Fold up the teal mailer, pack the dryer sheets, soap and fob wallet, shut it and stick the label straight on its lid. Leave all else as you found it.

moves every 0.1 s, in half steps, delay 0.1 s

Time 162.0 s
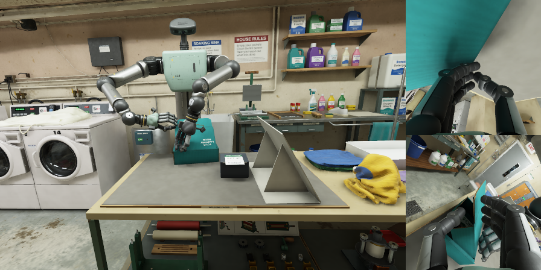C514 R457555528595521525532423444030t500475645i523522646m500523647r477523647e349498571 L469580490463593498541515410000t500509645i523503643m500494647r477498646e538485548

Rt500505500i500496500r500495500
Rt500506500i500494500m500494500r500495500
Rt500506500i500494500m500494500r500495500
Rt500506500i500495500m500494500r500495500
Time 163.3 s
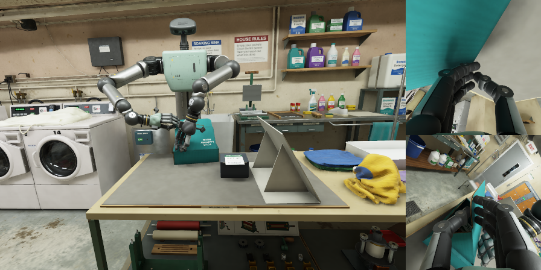C514 R459555528595521525532423444001t500489646i523509647m500508646r477507647e351499570 L469580490463593498541515410000t500509645i523503643m500494647r477498646e538485548

R502506508466500496500i500487494m500487495e492490504
R499512514438500495500i500487494r500490495
R499516514424500494500r500491496
R499518512422500494500i500486494
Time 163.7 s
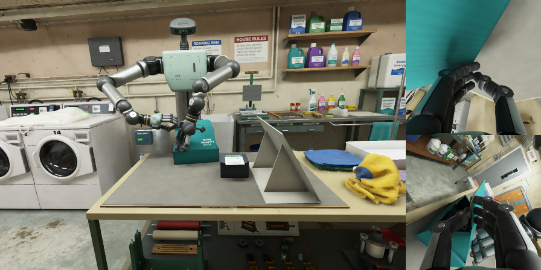C514 R459556529595523519529411464000t500491645i523508647m500507646r477505645e348497572 L469580490463593498541515410000t500509645i523503643m500494647r477498646e538484548

R500520508420500494500i500484494r500495498
R500520504420500494500
R502520500420500496500
R502518496420500496500e498508508
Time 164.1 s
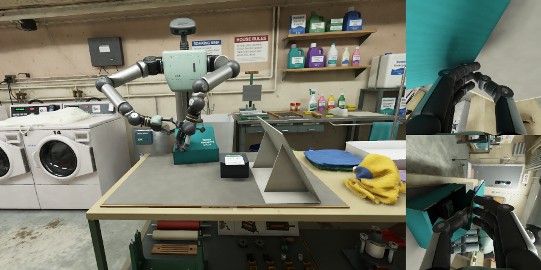C514 R459561531597525505524405518000t500490645i523509647m500506647r477503645e344498577 L469580491463593498541514410000t500509645i523503643m500494647r477498646e538485548

R500518494420500494500e504512504
R502518492426500494500t500517491i500488495m500490496r500497499
R502510496454506504500t500506498i500496499m500497499r500499500
R502498500483514513500t500499500i500501500m500501500r500500499
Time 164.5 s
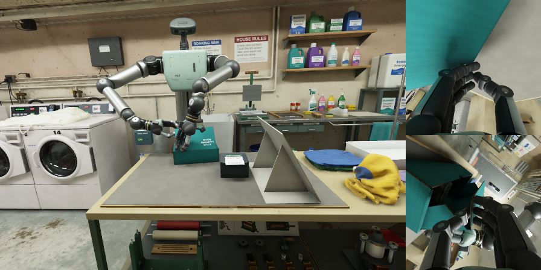C514 R460565529598519492519428567000t500490645i523509647m500506647r477504645e345501579 L469580490463593498541515410000t500509645i523503644m500494647r477498646e538484548

R502496502497526526500r500500499
R502500500496538536500t500500499i500501500m500501500r500501500
R502502502492544540500t500500499r500501500
R504502500490544542500t500498499i500502499m500501499r500502499
